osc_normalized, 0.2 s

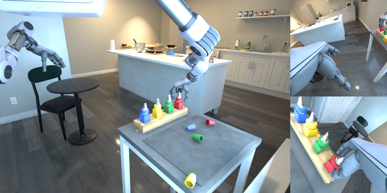R 328 -532 958, -2 -1 -100, 58 81 -2, 59, tips 15 10 124, 24 84 125, 5 84 126, -11 40 66, -27 38 59. L 460 194 1146, -18 -26 -95, -77 64 -3, 96, tips 15 12 123, 26 -105 124, 5 -106 125, -16 -106 122, -40 -102 103. Base. Camera -582 -147 1347, 92 -17 -37, -18 -98 1

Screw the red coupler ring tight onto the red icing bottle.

[-0.003, -0.003, 0.009, 0.012, -0.029, 0.173, -0.24, 0.000, 0.000, 0.000, 0.000, 0.000, 0.000, 0.000, 0.000, 0.000, 0.000, 0.000, 0.000, 0.000, 0.000, 0.000, 0.000, 0.000, 0.000, 0.000, 0.000, 0.000, -1.00, 0.000, 0.000, 0.000, 0.000, 0.000, 0.000, 0.000, 0.000, 0.000, 0.000, 0.000, 0.000, 0.000, 0.000, 0.000, 0.000, 0.000, 0.000]
